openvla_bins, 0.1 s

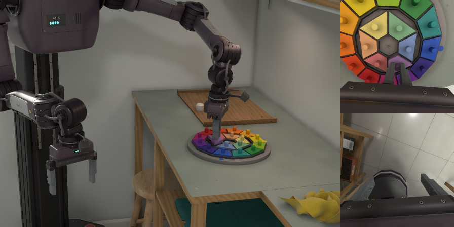R -269 195 1407, -3 94 33, -79 18 -59, 110. L 157 71 1733, -3 94 33, -32 30 -90, 11. Base. Camera 1465, 3 -94 -33

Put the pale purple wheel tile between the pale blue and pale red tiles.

128 128 128 128 128 128 255 128 129 128 128 128 128 1 128 128 128
